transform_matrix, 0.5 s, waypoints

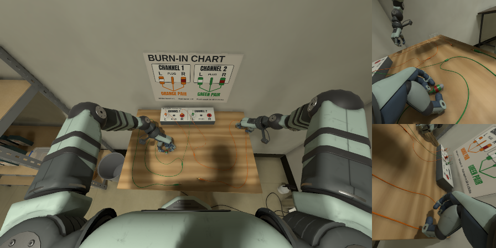R 527 -319 37, 12 -8 -99, 53 85 0, 13, tips 14 22 91, 14 57 92, 5 36 62, -9 34 55. L 412 102 0, -49 -4 -87, -8 100 0, 13, tips 14 -21 91, 14 -58 92, 5 -36 62, -8 -34 56. Base. Head 0 57. Camera 126 -1 724, 54 0 -84, 0 -100 0
right matrix: -0.837 0.535 0.118 0.527 0.529 0.845 -0.076 -0.319 -0.141 -0.001 -0.990 0.037; gripper: 0.013; thumb: 0.014 0.022 0.091; index: 0.014 0.057 0.092; middle: 0.005 0.036 0.062; ring: -0.009 0.034 0.055
left matrix: -0.867 -0.081 -0.492 0.412 -0.071 0.997 -0.039 0.102 0.494 0.001 -0.870 0.000; gripper: 0.013; thumb: 0.014 -0.021 0.091; index: 0.014 -0.058 0.092; middle: 0.005 -0.036 0.062; ring: -0.008 -0.034 0.056
base: 0.000 0.000 0.000
head: -0.001 0.998

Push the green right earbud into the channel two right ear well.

right thumb: 0.014 0.021 0.090; index: 0.014 0.057 0.091; middle: 0.005 0.037 0.063
left matrix: -0.867 -0.082 -0.491 0.412 -0.072 0.997 -0.039 0.101 0.493 0.001 -0.870 -0.004; gripper: 0.011; thumb: 0.014 -0.023 0.090; index: 0.014 -0.055 0.091; ring: -0.008 -0.034 0.055
